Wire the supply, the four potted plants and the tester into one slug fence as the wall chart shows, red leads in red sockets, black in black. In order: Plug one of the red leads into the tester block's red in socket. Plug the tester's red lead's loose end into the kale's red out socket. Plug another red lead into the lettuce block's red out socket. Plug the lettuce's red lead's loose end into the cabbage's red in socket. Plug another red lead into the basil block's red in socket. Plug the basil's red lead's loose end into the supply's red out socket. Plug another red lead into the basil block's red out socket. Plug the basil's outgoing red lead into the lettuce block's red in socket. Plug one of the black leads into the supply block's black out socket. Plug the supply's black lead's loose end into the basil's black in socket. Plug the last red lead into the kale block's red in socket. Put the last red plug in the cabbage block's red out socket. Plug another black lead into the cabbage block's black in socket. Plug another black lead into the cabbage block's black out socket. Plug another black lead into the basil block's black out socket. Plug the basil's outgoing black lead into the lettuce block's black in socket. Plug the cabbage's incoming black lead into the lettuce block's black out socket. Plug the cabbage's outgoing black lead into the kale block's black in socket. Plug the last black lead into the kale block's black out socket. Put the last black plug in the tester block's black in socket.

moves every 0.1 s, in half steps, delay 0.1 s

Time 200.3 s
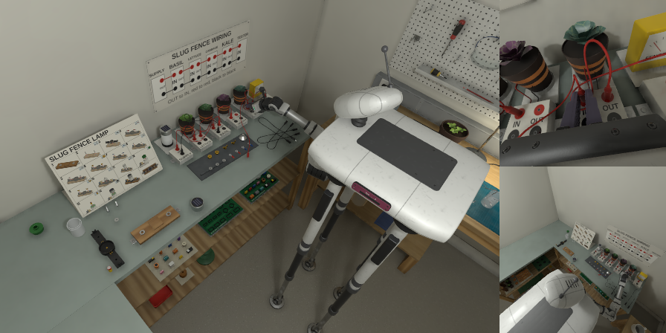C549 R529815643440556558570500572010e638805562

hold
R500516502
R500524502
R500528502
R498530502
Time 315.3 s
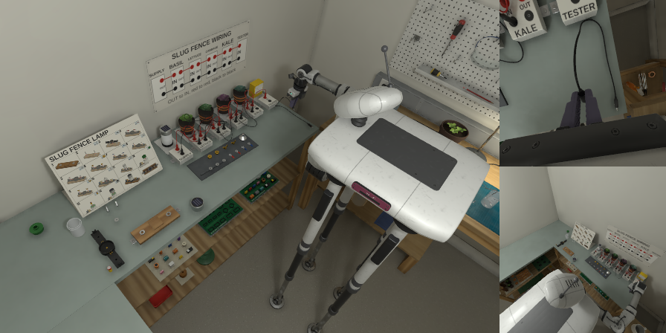C549 R589795625490599510574500567010e658738555

R421482531527496527500
R419482531527498527500
R419482531527498527500
R419480531529498527500
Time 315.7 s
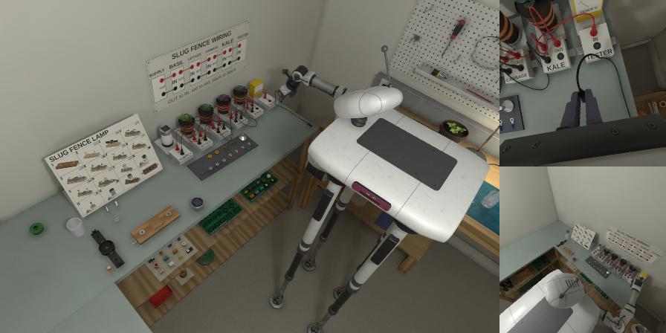C549 R572791632472591529573500568010e657742557

R419482533529498529500
R421490533527498529500
R423504532527498527500
R433528527527498527500
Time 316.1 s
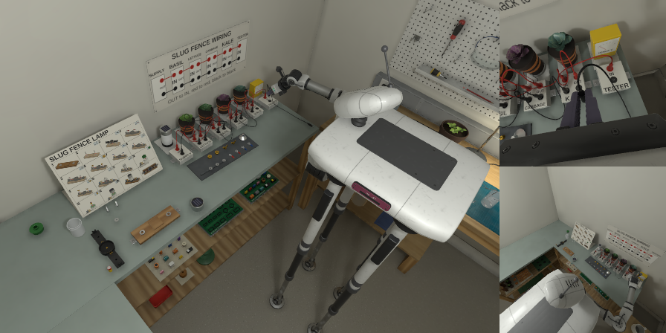C549 R555787639455576546572501570010e655747560

R454556519527498527500
R475576509523498524500
R490584501514498515500
R498574498507498507500
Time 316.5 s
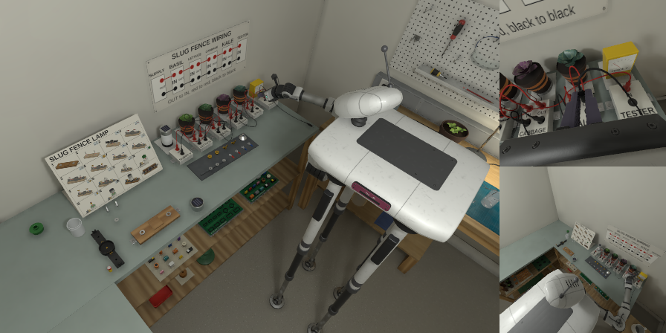C549 R545797644442557558570500571010e655761562

R500552500502500502500
R500530500
hold
hold
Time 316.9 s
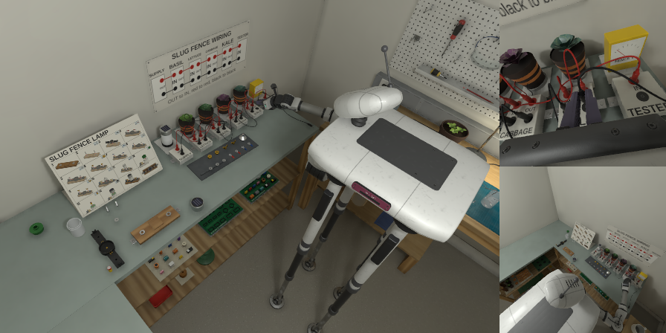C549 R544808644440553559570500571010e656772562

hold
hold
R500508500498500498500
R500514498495500494500
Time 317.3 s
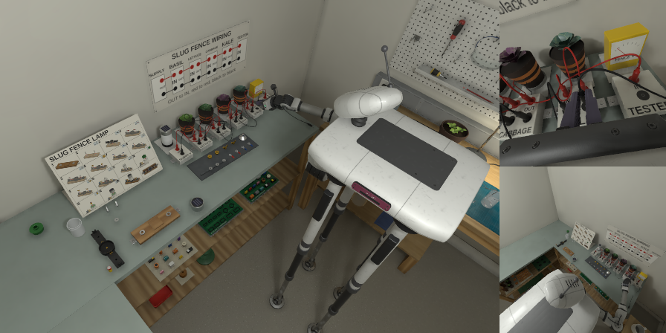C549 R544809644440554559570500571010e656772562

R500516498
R500514500
R502512502
R500512502
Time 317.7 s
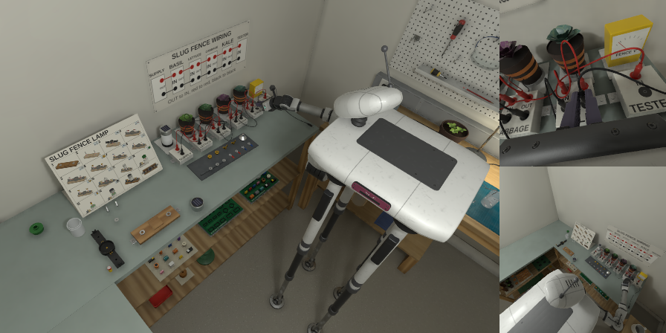C549 R544812643441556558570500571010e655772562

R500512500
R502514500
R502514500
R500514500
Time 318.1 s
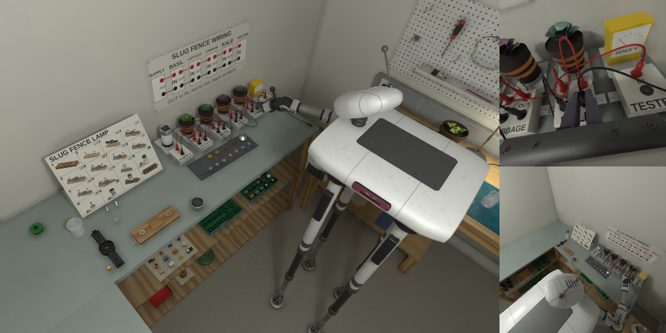C549 R544813643441556558570500571010e655774562

hold
hold
R500518502
R500526500
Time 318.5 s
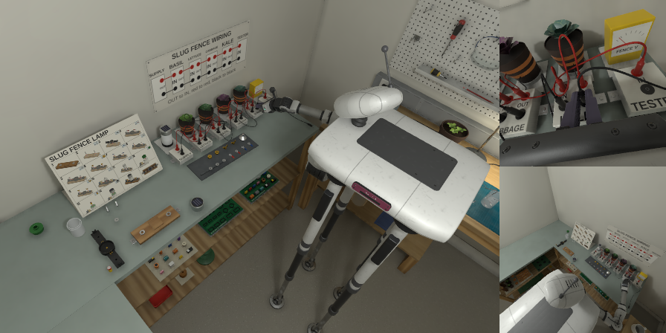C549 R544814643441556558570500571010e655775562

R500530502
R500532502
hold
R500522502
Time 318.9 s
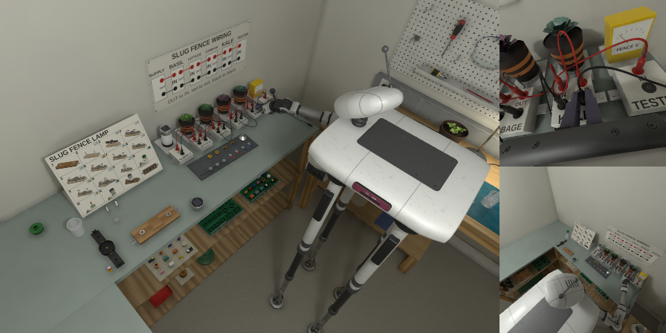C549 R544816643440554559570500571010e655777561

R500514502
R500504502
R500500500
R500498500
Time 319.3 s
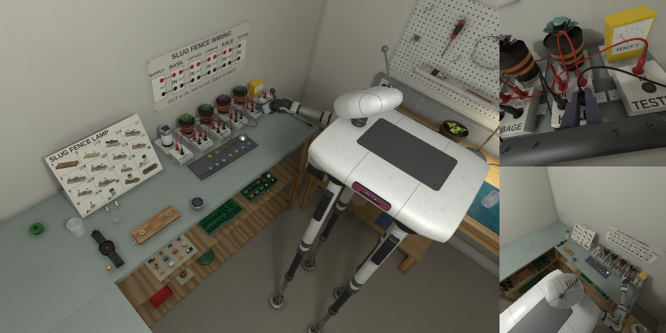C549 R544815643440555558570500571010e655776562

hold
hold
R502498500500500500514
hold
hold
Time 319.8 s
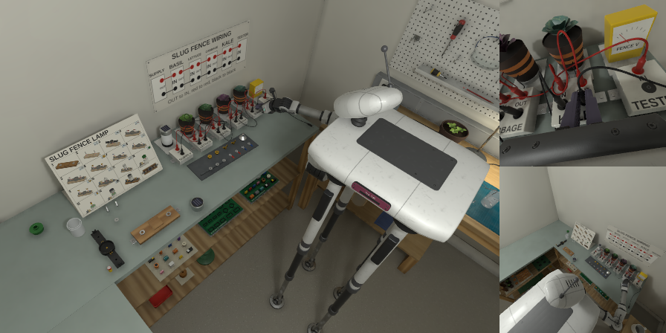C549 R544815643441556558570500571010e655775562

hold
hold
R500500500
R502498498
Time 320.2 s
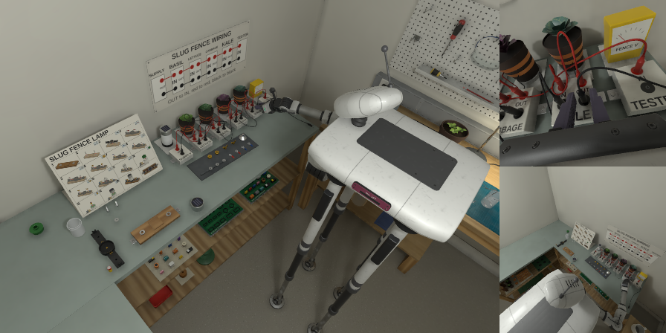C549 R544815643441556558570500571024e655775562

R509492491e510488495
R520482482e521478488
R531470468498498496500e532464480
R538460464491498491500
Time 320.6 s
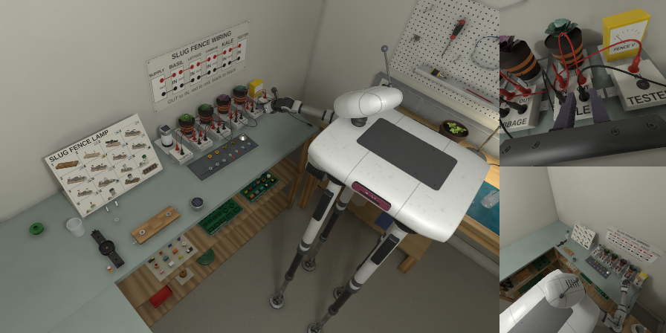C549 R547813641441556558570500571024e658773560

R542456461482498482500
R540452461477496474500
R538450462475496473500
R541448465473496471500
